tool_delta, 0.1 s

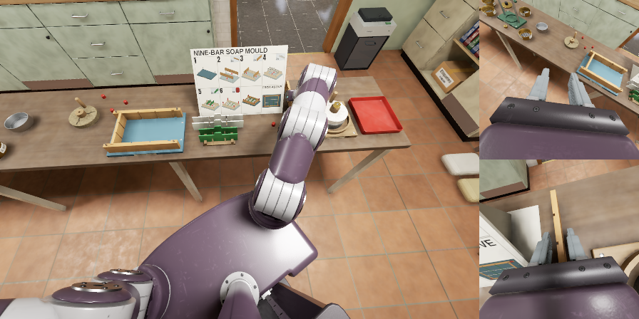R 263 722 751, -4 70 72, 100 1 5, 32. L -611 383 122, -41 57 72, 87 1 48, 39. Base. Camera 774, 0 88 47, 100 0 0

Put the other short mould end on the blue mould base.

R491500509500500500500 L500500500500500500500 B500500500
